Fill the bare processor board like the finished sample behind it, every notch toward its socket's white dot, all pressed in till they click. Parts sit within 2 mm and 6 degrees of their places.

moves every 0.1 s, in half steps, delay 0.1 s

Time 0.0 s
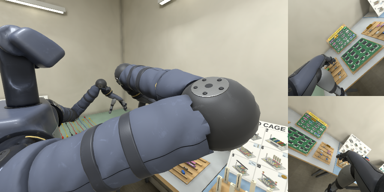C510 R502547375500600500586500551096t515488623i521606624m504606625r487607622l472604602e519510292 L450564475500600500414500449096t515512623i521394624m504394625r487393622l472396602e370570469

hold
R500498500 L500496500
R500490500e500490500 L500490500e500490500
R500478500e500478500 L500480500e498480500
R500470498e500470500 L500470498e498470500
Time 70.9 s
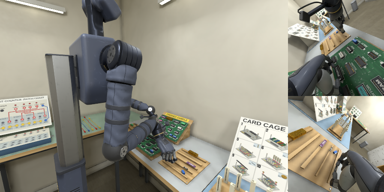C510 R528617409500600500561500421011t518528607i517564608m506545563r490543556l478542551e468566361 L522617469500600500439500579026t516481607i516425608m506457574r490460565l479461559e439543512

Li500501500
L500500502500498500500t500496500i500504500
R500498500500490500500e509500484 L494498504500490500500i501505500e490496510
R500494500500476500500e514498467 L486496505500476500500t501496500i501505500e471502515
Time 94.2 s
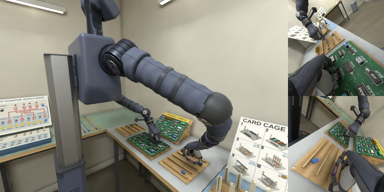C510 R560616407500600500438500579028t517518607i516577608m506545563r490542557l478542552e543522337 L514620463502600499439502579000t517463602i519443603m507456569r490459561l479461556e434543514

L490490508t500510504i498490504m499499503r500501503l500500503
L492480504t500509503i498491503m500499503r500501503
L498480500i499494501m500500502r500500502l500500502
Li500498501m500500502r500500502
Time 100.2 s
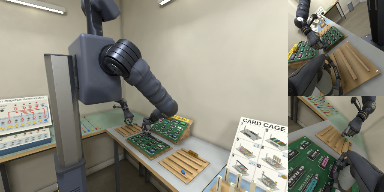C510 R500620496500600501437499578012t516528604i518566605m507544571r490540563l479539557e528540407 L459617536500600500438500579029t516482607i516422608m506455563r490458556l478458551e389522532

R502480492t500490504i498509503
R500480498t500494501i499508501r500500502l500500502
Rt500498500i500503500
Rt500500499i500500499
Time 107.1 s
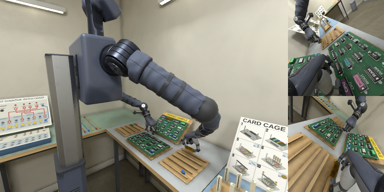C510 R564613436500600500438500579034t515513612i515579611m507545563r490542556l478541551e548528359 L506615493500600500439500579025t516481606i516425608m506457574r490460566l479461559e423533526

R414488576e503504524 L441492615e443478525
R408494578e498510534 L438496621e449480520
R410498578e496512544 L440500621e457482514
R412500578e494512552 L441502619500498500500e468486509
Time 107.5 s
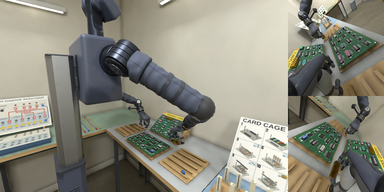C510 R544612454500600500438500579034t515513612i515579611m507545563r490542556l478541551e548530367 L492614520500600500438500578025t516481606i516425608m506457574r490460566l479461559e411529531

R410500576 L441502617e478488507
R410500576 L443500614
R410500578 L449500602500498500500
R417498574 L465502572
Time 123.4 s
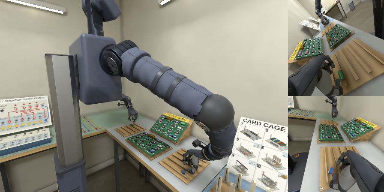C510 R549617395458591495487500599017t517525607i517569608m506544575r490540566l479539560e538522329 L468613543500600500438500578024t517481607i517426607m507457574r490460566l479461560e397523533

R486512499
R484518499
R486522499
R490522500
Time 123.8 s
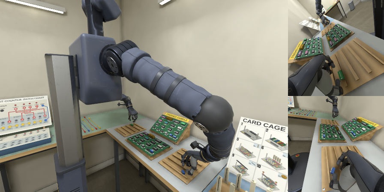C510 R546620395458591495487500599017t517525607i517569608m506544575r490540566l479539560e537524329 L468613543500600500438500578024t517481607i517426607m507457574r490460566l479461560e397523533

R498520500t500504500i500496500
R502514500t500505500i500495500
R500508500i500495500
Ri500495500
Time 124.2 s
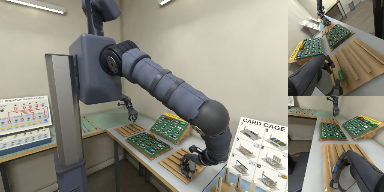C510 R546623395458591495487500599012t517528607i517566608m506544575r490540566l479539560e537526330 L468613543500600500438500578024t517481607i517426607m507457574r490460566l479461560e397523533

Ri500495500
Rt501502500i501495500
Rt501503500i501495500
Rt500500499i500499499m500500499
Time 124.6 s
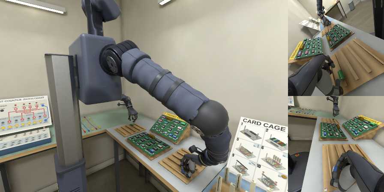C510 R546623395458591495487500599008t517530607i518561608m506544575r490540566l479539560e537526330 L468613543500600500438500578024t517481607i517426607m507457574r490460566l479461560e397523533

Rt500503498i500497498m500500497r500500498l500500498
R498500498t500505497i501495497r500500497 L500500500
R498496498m500500497l501500497e506492498
R500490500t500505498i501494498m500500497r500500497l501501497
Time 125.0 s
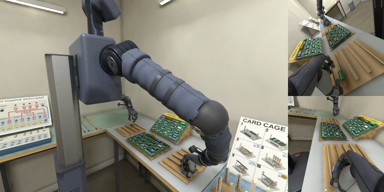C510 R546623395458591495487500599007t518531606i518562608m506544572r490540564l478539558e537525330 L468613543500600500438500578024t517481607i517426607m507457574r490460566l479461560e397523533

R502486500t500502499i501495498m500500497r500500497
R500490500i500496498m500500497l500500498
Rm500500497r500500497l500500498
Rr500501498
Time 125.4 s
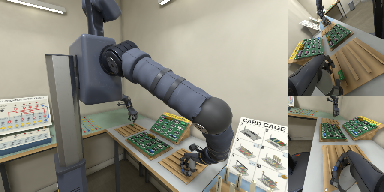C510 R546621395458591495487500599007t518531607i518562608m506544568r490540561l479540555e538524329 L468613543500600500438500578024t517481607i517426607m507457574r490460566l479461560e397523533

Rl500501499
hold
R498494500
R498482500500500498500
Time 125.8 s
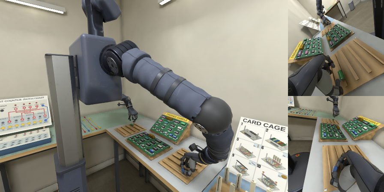C510 R546621395458591495487500599007t518531607i518562608m507544567r490541559l478541554e538523329 L468613543500600500438500578024t517481607i517426607m507457574r490460566l479461560e397523533

R494464502500500492500
R488452503503498482500
R480460507503498470500
R471474511504500462500
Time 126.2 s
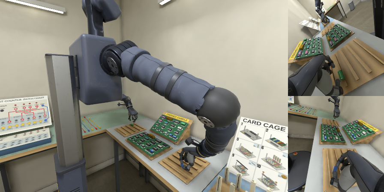C510 R544612396471596495486501599007t518531607i518562608m507544567r490541559l478541554e538515322 L468613543500600500438500578024t517481607i517426607m507457574r490460566l479461560e397523533

R467482513506500458500e499456476
R469488513506498462500
R479492511505498474500
R484498507505500482500
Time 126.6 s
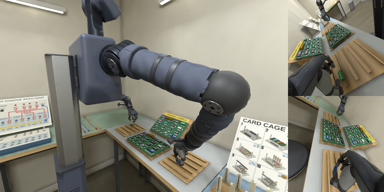C510 R538610399498600499486500599007t518531607i518562608m507544567r490541559l478541554e537507318 L468613543500600500438500578024t517481607i517426607m507457574r490460566l479461560e397523533

R486500505503500482500
R484500507503498484500e492506496
R484500507503498484500e486512491
R484500507503498482500e479520487
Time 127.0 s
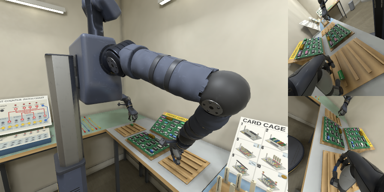C510 R535609400510599502485500599007t518531607i518562608m507544567r490541559l478541554e535509317 L468613543500600500438500578024t517481607i517426607m507457574r490460566l479461560e397523533

R486502507503500482500
R488500507503500482500
R486500505503500482500
R480502509503500476500
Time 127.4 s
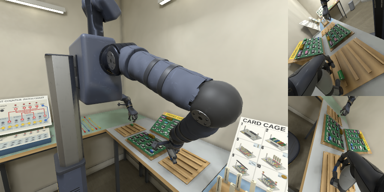C510 R532610402523597504485500599007t518531607i518562608m507544567r490541559l478541554e529514313 L468613543500600500438500578024t517481607i517426607m507457574r490460566l479461560e397523533

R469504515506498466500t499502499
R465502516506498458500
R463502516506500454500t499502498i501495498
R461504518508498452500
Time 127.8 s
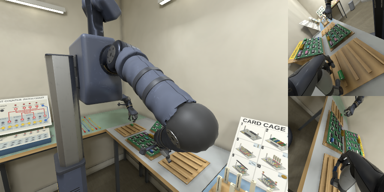C510 R526610405550586508484500599007t517531607i518562608m507544567r490541559l478541554e513527309 L468613543500600500438500578024t517481607i517426607m507457574r490460566l479461560e397523533

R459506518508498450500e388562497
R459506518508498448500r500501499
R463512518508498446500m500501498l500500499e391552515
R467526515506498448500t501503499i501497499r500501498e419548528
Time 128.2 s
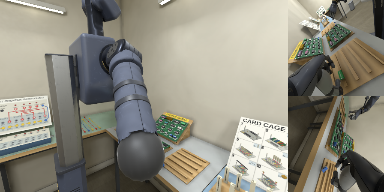C510 R519611409578561513483500599003t517532605i519557606m507544566r490542559l478541554e488540310 L468613543500600500438500578024t517481607i517426607m507457574r490460566l479461560e397523533

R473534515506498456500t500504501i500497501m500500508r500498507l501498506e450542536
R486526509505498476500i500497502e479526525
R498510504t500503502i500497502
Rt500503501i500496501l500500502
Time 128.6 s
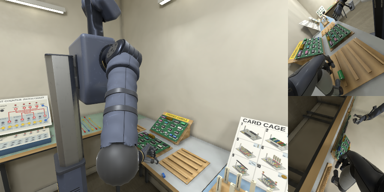C510 R515615411589543516483500599000t517536606i519554608m507544574r490540565l479539559e482546315 L468613543500600500438500578024t517481607i517426607m507457574r490460566l479461560e397523533

Rt500503500
Rt500497500i499507500
R502498498498500508500t500488500i498517499
R504498494495500518500t500486501i498517499
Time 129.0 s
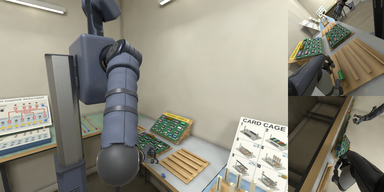C510 R515615411588546515483500598002t517534607i518559608m507544574r490540566l479539560e482545315 L468613543500600500438500578024t517481607i517426607m507457574r490460566l479461560e397523533

R509496486495498530500e505476476
R511492480492498542500t500496500e517468469
R511490478492498550500t500499499
R513490479492496552500
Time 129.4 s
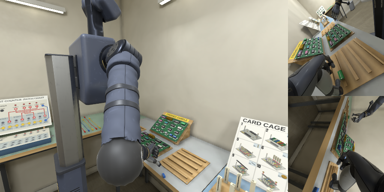C510 R517615407570570513481500598017t517524607i517570608m507544574r490540566l479539560e488538309 L468613543500600500438500578024t517481607i517426607m507457574r490460566l479461560e397523533

R517494477490496554500
R517496475490498552500
R513498477490500548500
R511498478490498544500
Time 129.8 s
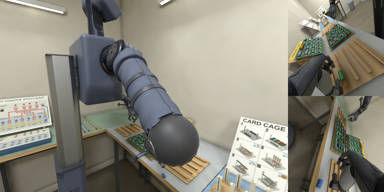C510 R519615402539592509479500598017t517524606i517570608m507544574r490540566l479539560e514525309 L468613543500600500438500578024t517481607i517426607m507457574r490460566l479461560e397523533

R511498478490498542500
R511498480492500536500
R511500486495500526500
R506502490495500520500
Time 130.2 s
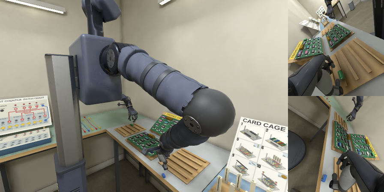C510 R521615398514599503477500597017t517524606i517570608m507544574r490540566l479539560e529515313 L468613543500600500438500578024t517481607i517426607m507457574r490460566l479461560e397523533

R502500492495500518500
R502498494497500516500
R504498494497500516500e523484517
R504500492495498516500
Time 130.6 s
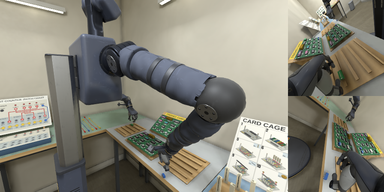C510 R521614396502600501477500597017t517524606i517570608m507544574r490540566l479539560e535510317 L468613543500600500438500578024t517481607i517426607m507457574r490460566l479461560e397523533

R504500494495498516500
R506502492495500516500e525484521
R504502492495500516500e515490515
R506504490495500522500
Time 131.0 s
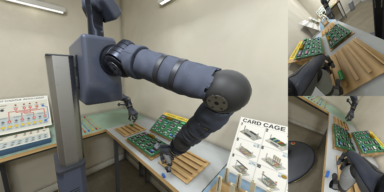C510 R522615394490599497476501597017t517524606i517570608m507544574r490540566l479539560e540507322 L468613543500600500438500578024t517481607i517426607m507457574r490460566l479461560e397523533

R509510488493498532500
R506514492492498534500
R504516498497500520500
R502516500500500506500
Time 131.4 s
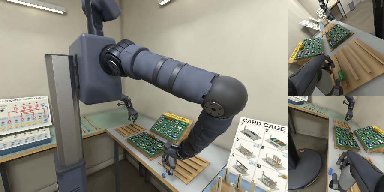C510 R523618393471595493475500597017t517524606i517570608m507544574r490540566l479539560e540512323 L468613543500600500438500578024t517481607i517426607m507457574r490460566l479461560e397523533

R500512500
hold
hold
hold
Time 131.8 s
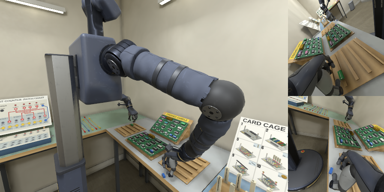C510 R523619393470595493475500597017t517524606i517570608m507544574r490540566l479539560e540513324 L468613543500600500438500578024t517481607i517426607m507457574r490460566l479461560e397523533

hold
Re490508492
Re481516485
Re479518485
Re477518485
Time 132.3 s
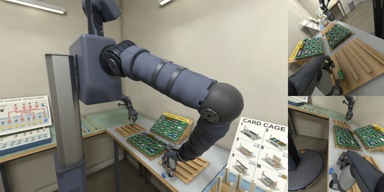C510 R523619393470595492475500597017t517524606i517570608m507544574r490540566l479539560e537516321 L468613543500600500438500578024t517481607i517426607m507457574r490460566l479461560e397523533

R500502500e475520485
Re475522487
Re473522487
Re471522487
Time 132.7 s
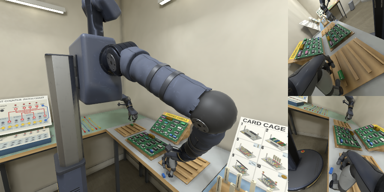C510 R523619393470595492475500597017t517524606i517570608m507544574r490540566l479539560e531520318 L468613543500600500438500578024t517481607i517426607m507457574r490460566l479461560e397523533

Re470524489
Re466526488
Re464528490
Re460532492
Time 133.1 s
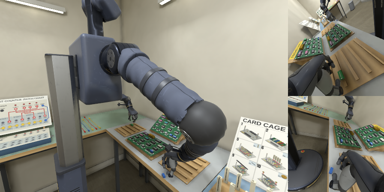C510 R523619393470595493475500597017t517524606i517570608m507544574r490540566l479539560e523526316 L468613543500600500438500578024t517481607i517426607m507457574r490460566l479461560e397523533

Re456534494
Re454536496
Re450540500
Re448542506
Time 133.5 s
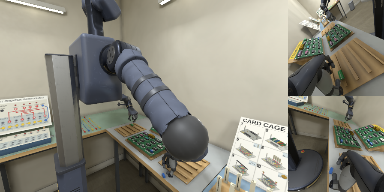C510 R523619392470595493475500597017t517524606i517570608m507544574r490540566l479539560e513534315 L468613543500600500438500578024t517481607i517426607m507457574r490460566l479461560e397523533

Re444544509
Re441546515
Re441546523
Re441546529
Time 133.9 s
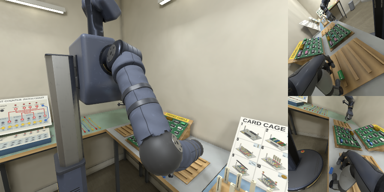C510 R523619392470595493476500597017t517524606i517570608m507544574r490540566l479539560e500544318 L468613543500600500438500578024t517481607i517426607m507457574r490460566l479461560e397523533

Re457536526
hold
hold
hold
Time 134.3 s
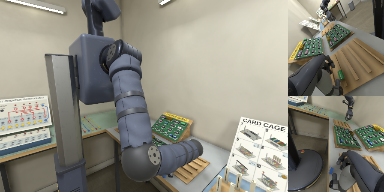C510 R523619393470595493476500597017t517524606i517570608m507544574r490540566l479539560e494549321 L468613543500600500438500578024t517481607i517426607m507457574r490460566l479461560e397523533

R494504498500498500500
R488510495
R486518495500498500500
R486522495500496500500
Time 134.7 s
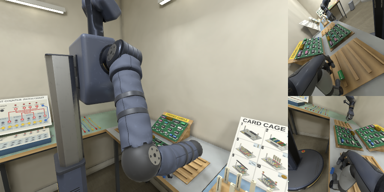C510 R521621392470595492474500597017t517524606i517570608m507544574r490540566l479539560e493549321 L468613543500600500438500578024t517481607i517426607m507457574r490460566l479461560e397523533

R492522498
R498518500
R500512500
R500508500
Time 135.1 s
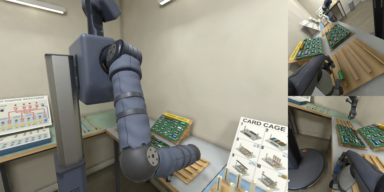C510 R520625391470595492473500596017t517524606i517570608m507544574r490540566l479539560e493550322 L468613543500600500438500578024t517481607i517426607m507457574r490460566l479461560e397523533

R500504500
R500502500
Rt500504500i501496500
Rt500505500
Ri501495500
